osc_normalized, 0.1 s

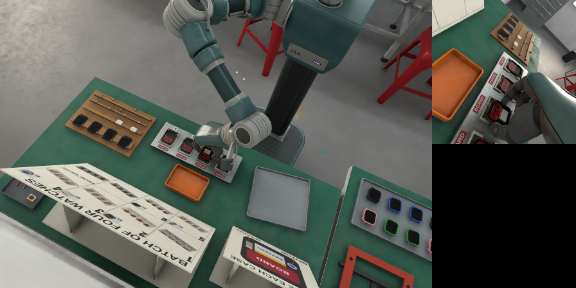R 523 -88 30, -1 1 -100, 11 -99 -1, 20, tips 15 23 125, 15 71 125, 6 45 63, -10 42 56, -22 42 51. Base. Camera 892 92 827, -45 -19 -87, -53 85 9

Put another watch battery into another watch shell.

[-0.002, 0.002, -0.009, 0.000, 0.000, 0.000, 0.90, 0.000, 0.000, 0.000, 0.000, 0.000, 0.000, 0.000, 0.000, 0.000, 0.000, 0.000, 0.000, 0.000, 0.000, 0.000, 0.000, 0.000, 0.000]
